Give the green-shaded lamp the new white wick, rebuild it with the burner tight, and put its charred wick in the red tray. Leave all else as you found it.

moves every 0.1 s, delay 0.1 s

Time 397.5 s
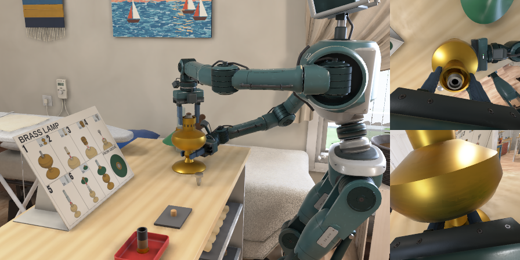C516 R488628612430518430429500571038e597601668 L492597613501600500594499533057e521542544

L500500500499518501500
L500501499500518501500
R500500500500500500500 L500500501500494500500
hold
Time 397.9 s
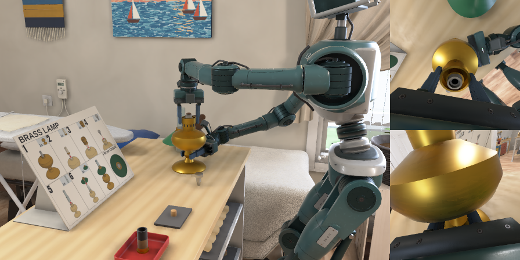C516 R488628612430518431430500571038e597601668 L492597613500600500598500520057e521542544

hold
L500500501500499500504
hold
L500500500500501500500
L500500500500504500500
L500500501500506500500
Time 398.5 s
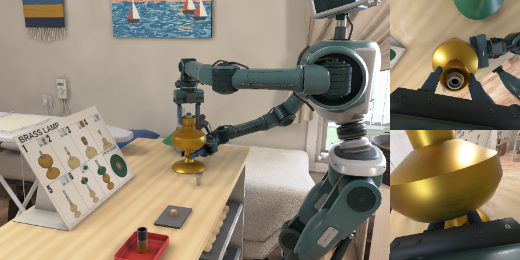C516 R488628612430518431430500571038e597601668 L492597613500600500596500526057e521542544

L500500501500505500500
hold
hold
L500500501500501500519
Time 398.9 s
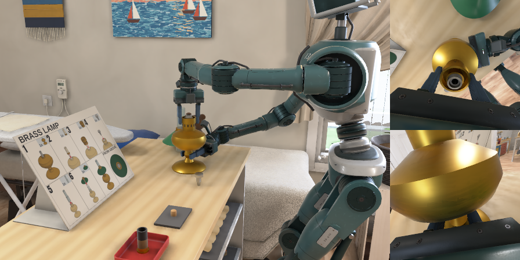C516 R488628612430518431430500571038e597601668 L492597613500600499598500521057e521542544

hold
hold
hold
L500500499
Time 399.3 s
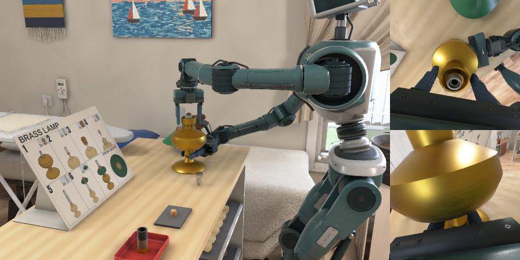C516 R488628612430518431430500571038e597601668 L492597613500600499598500521076e521542544

hold
L500496500
L500489500
L500478498501500500500
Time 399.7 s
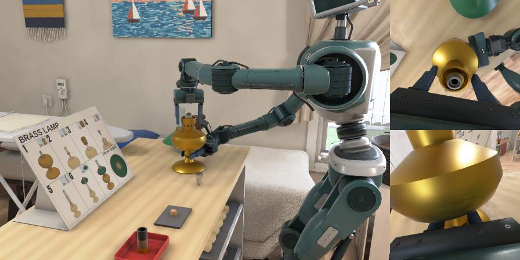C516 R488628612430518431430500571038e597601668 L492597613500600499598500521076e521542544

L501467495501499500500
L503468485504497501492
L507484470508494503500
L508500456512491504490
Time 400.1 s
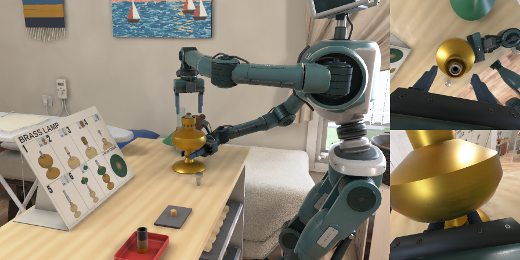C516 R488628612430518431430500571038e597601668 L492585611500600502598500522072e520536540

L510509451514489504500
L511514452514489504496
L511523455513490504500
L511531458512490504500
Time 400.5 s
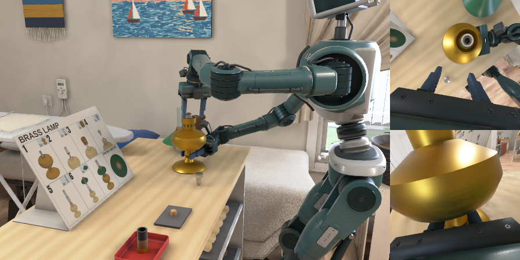C516 R488628612430518431430500571038e597601668 L496587592491598520593501536058e519541509

L510537465511492504500
L508543470509493504500
L507547475508494504500
L506549478507494503500
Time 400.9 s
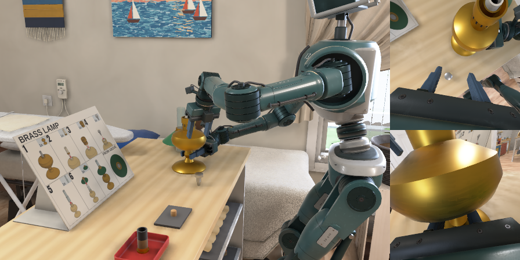C516 R488628612430518431430500571038e597601667 L500601577482593533588500547058e528551486

L506547481507495503500
L505542484506496503500
L504531488504497503500
L502518492503498502500
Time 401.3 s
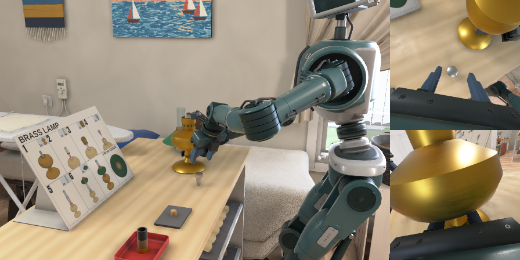C516 R488628612430518431430500571038e597601668 L503622568474588541584499554058e538560474

L501509496
hold
hold
hold
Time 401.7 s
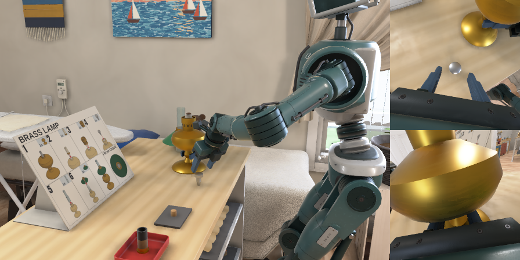C516 R488628612430518431430500571038e597601668 L504626566473586542583499555058e539561473

L499504503500500500497
L497510506
L495517508499500500495e493507512
L494520510499500500495e492508514
L494518509
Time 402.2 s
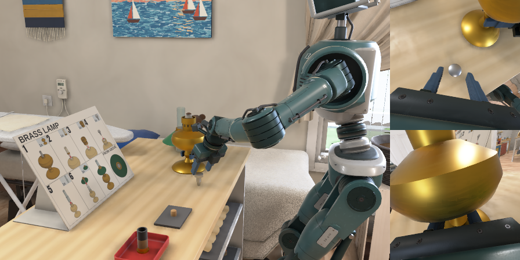C516 R488628612430518431430500571038e597601668 L502630568473587542584500555051e538562476

L496514507
L498507504
hold
hold
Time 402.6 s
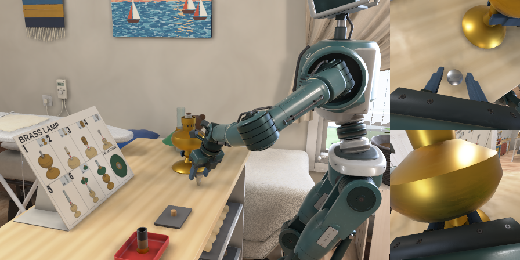C516 R488628612430518431430500571038e597601668 L501635571473587542583500555050e536565480

L500500500500500500475
hold
hold
hold
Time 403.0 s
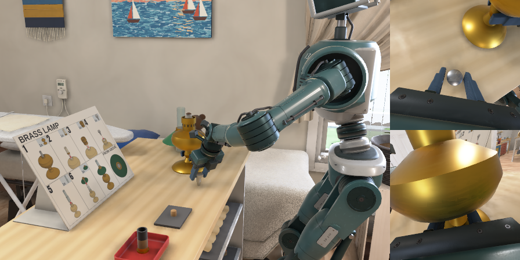C516 R488628612430518431430500571038e597601668 L501636571473587541583500555037e536565480

hold
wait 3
L500492500
L500483500
L499470502
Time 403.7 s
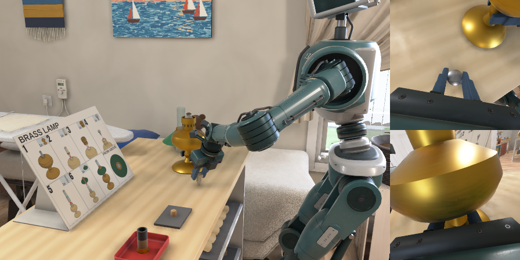C516 R488628612430518431430500571038e597601668 L501635571473587541583500555030e536565480

L499460505
L498453507
L498449508e492479502
L498449509e491478504
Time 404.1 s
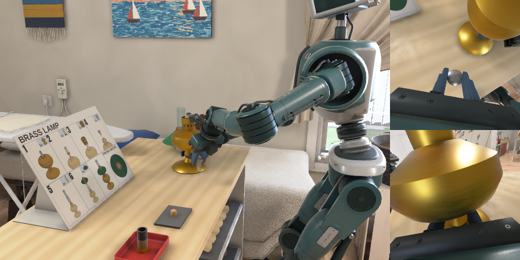C516 R488628612430518431430500571038e597601667 L500617573473587542583500555030e534557479

L498448510
L498449510
L498449511
L498451514
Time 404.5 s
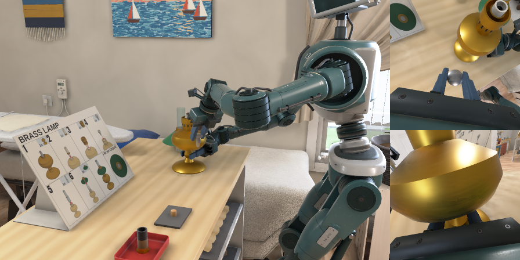C516 R488628612430518431430500571038e597601667 L499595577473587541583500555030e530549482

L496454519
L494462527
L492470534e483484535
L491482540e484486538
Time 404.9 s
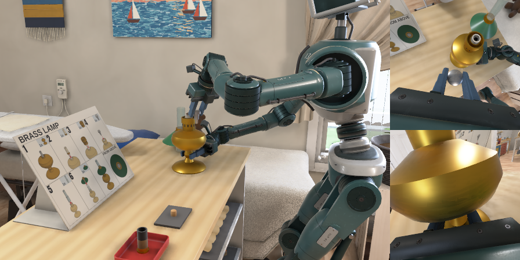C516 R488628612430518431430500571038e597601667 L497578586473587542583500555030e524543493

L490491542e486492542
L490497543
L490501542
L491506537
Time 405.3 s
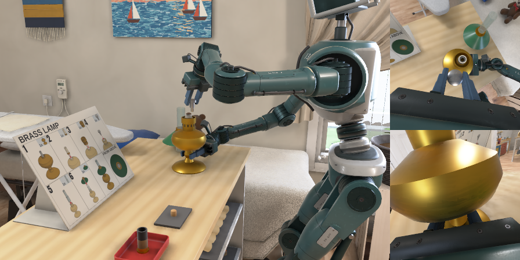C516 R488628612430518431430500571038e597601668 L493574602473587541583500555030e519541507

L493511530
L496515517501500501500
L498516506
L500511500
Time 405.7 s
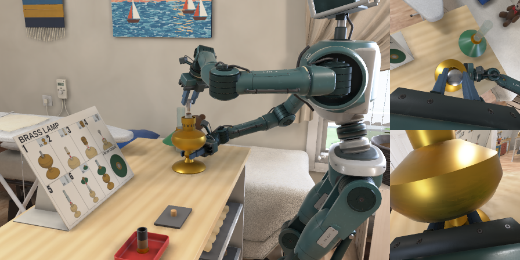C516 R488628612430518431430500571038e597601668 L491578614473587541583500555030e518542519

L500504500
hold
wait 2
L500501500
L501502500
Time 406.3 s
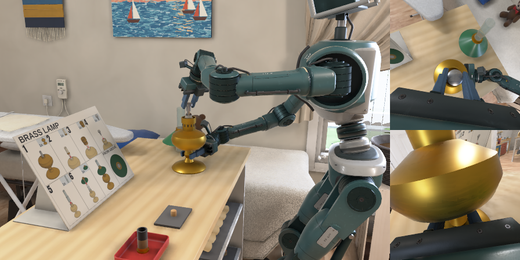C516 R488628612430518431430500571038e597601668 L491581614472586542583500555030e518543518

L501504500
L500505500
L500505500
L500505500
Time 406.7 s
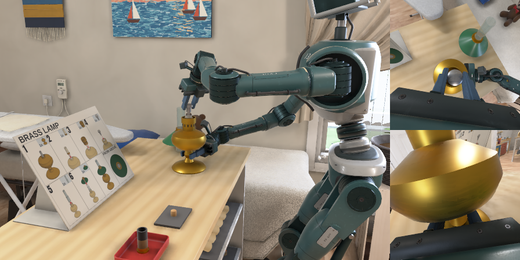C516 R488628612430518431430500571038e597601668 L491582614472586542583500555030e518544518

L500505500
L500506500
L500506500
L500506500
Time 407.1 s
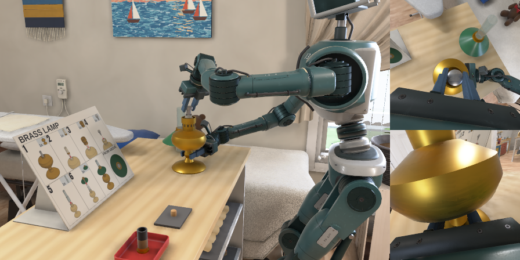C516 R488628612430518431430500571038e597601668 L491584614472586542583500555030e518545518

L500505500
L500505500
L500505500
L500507499
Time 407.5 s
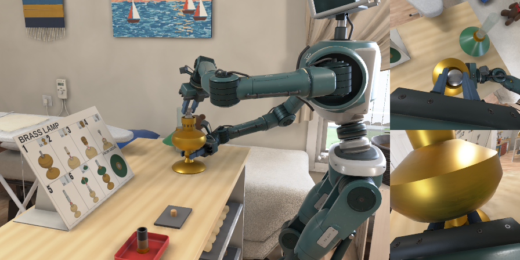C516 R488628612430518431430500571038e597601668 L491586614472586542583500555030e518546518

L500500500
hold
hold
hold
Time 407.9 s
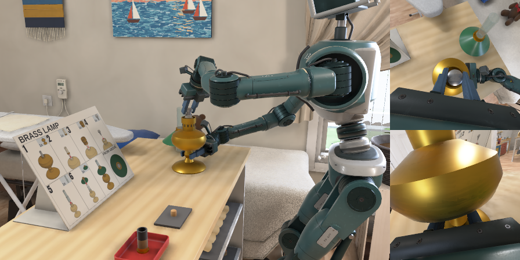C516 R488628612430518431430500571038e597601668 L491586614472586542583500555030e518546518

hold
hold
R500500500500500500528 L500500500500500500526
hold
hold
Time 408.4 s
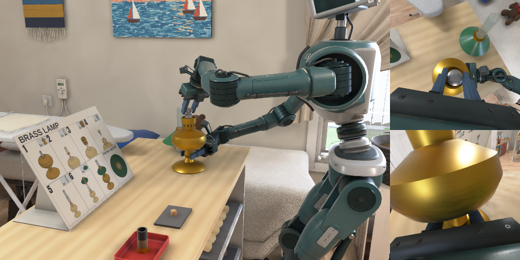C516 R488628612430518431430500571048e597601668 L491586614472586542583500555037e518546518

hold
hold
hold
R501500501 L500499499
R505499505 L502493496
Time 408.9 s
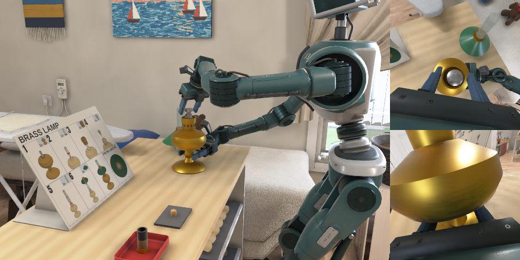C516 R488628612430518431430500571066e597601668 L491586614472586542583500555056e518546518

R511497512 L505485492
R520495521 L509475486
R528493528 L512469478
R531488533501501498500 L513472467
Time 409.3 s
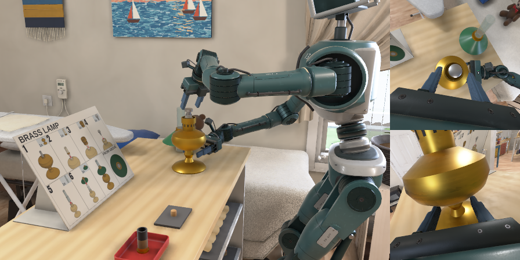C516 R494626618430518431430500571066e602600672 L493579610472586542583500555056e518544515

R530482536503503496500 L512479457
R525476535506506492500 L511488449
R519472532508507490500 L511494448
R514473527507507490500 L509498454
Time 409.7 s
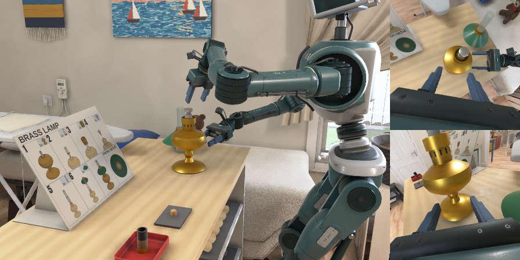C516 R507616634427530438436500576066e614583695 L499570589472586542583500555056e523540494

R511479521506506492500e497444530 L507498464
R509483519505505493500e499454520 L506498469
R508481520505506491500e504464514 L507498466
R505476524506508489500e510475510 L508498459
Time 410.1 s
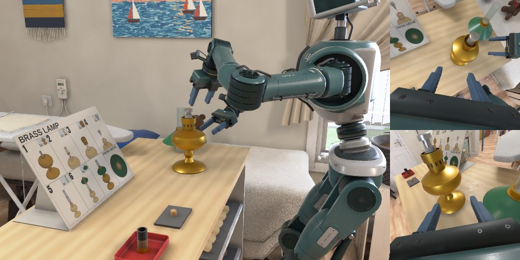C516 R511608643426543448442501582066e614562705 L502569575472586542583500555056e530541480

R500475528507510487500e508484506 L508498459
R494475531508510487500 L507497467
R487478530508510486500 L504499480
R480480529507510486500
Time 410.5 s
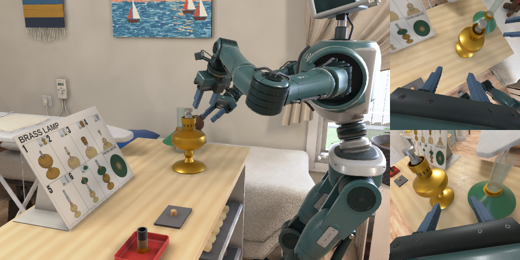C516 R510599653429559461453501588066e616557706 L505568562472586542583500555056e538540470

R474482527506510486500 L500500498
R469485525506509486500
R466485525506509486500
R467486523506509487500
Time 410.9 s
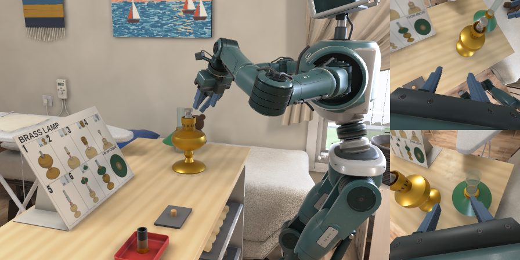C516 R499591664438575476466502594066e605553705 L505568561472586542583500555056e540540468

R472488520505508489500
R480492514504506492500
R488495508503504495500
R495498504
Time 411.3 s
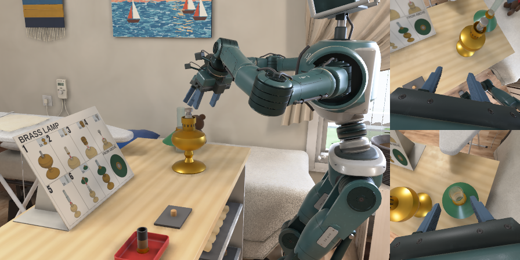C516 R489587671448584487476501597066e590549698 L505568561472586542583500555056e540540468

hold
hold
hold
R497505499
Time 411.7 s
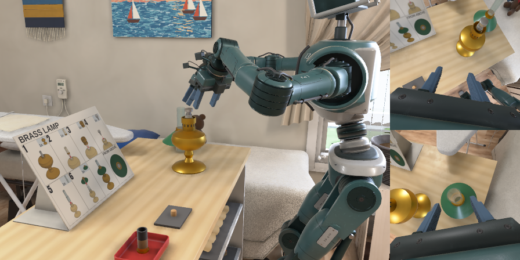C516 R488587672448585488477500597066e588548697 L505568561472586542583500555056e540540468

R494511498500500500497
R490518497
R486523497500500500495
R485526496
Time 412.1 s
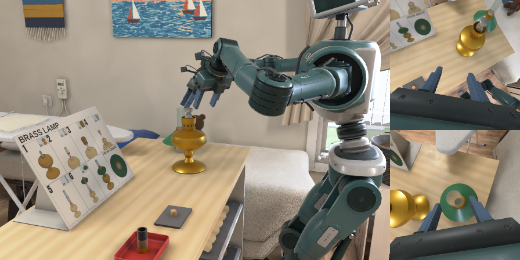C516 R484593671449585488477500597061e585551695 L505568561472586542583500555056e540540468

R485525496
R488520497
R491514498
R496507499
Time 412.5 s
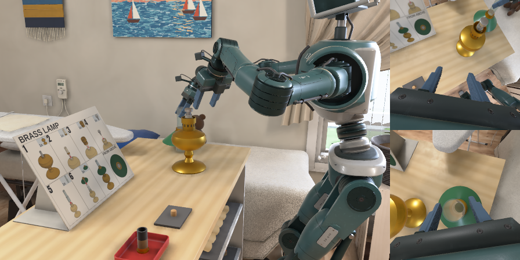C516 R479602670449585488477500597061e580555691 L505568561472586542583500555056e540540468

hold
R500500500
R500500500500500500471
hold
hold
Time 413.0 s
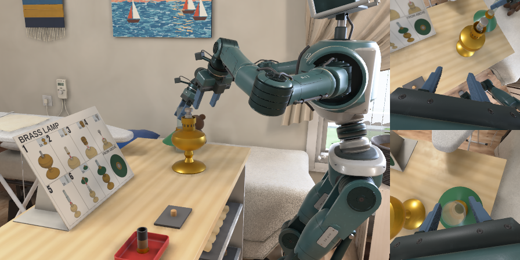C516 R479603670449585488477500597055e580555690 L505568561472586542583500555056e540540468

hold
hold
hold
hold
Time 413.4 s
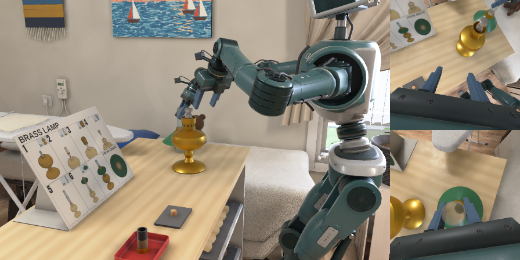C516 R479602670449585488477500597038e580555690 L505568561472586542583500555056e540540468

hold
R500491499
R500481497
R500464494
R502452492
R502444492
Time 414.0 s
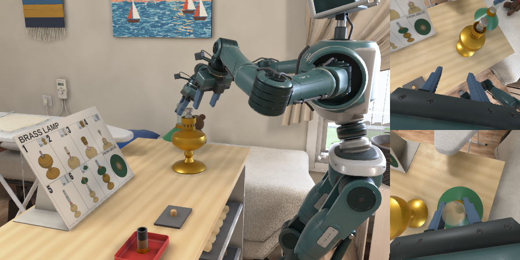C516 R479596669449585488477500597038e580552691 L505568561472586542583500555056e540540468

R502443491e496471500
R501443491
R501442491
R501443491
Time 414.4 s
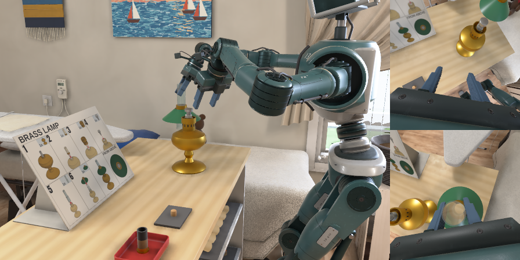C516 R479572665449585488477500597038e578541691 L505568561472586542583500555056e540540468

R501443490
R502444484
R503448477
R506459465500498501500
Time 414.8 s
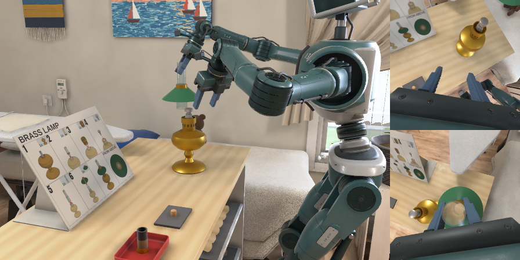C516 R480549660449585488477500597038e575530687 L505568561472586542583500555056e540540468

R508472455
R509485447500497500500
R509493443500497500500
R509498443500497500500
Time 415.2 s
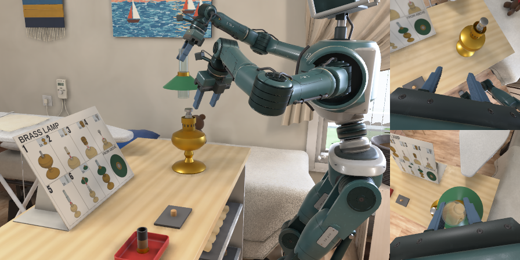C516 R483536640449585486474500596038e570522679 L505568561472586542583500555056e540540468

R510500444500497500500
R509504449500497500500
R508509457500497500500
R505517474
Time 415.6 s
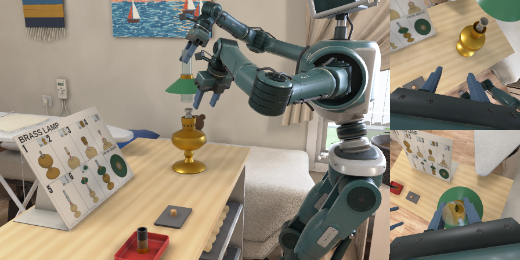C516 R486536620449585484471500596038e566521673 L505568561472586542583500555056e540540468

R503523490
R501525500
R500520501
R500511500
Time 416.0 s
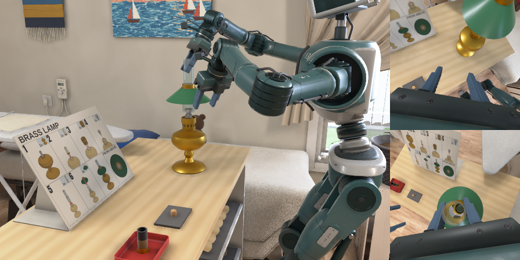C516 R488545613449585483469500595038e564525672 L505568561472586542583500555056e540540468

hold
hold
hold
R500500501
R501501501
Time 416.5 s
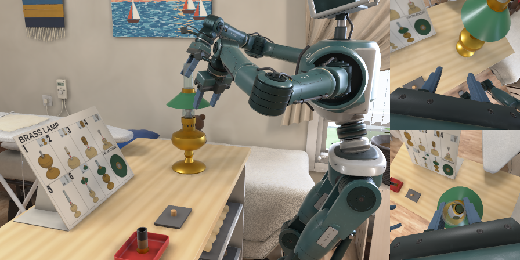C516 R488548613450585483469500595038e564526673 L505568561472586542583500555056e540540468

R501502501
R501504501
R500505500
R500505500
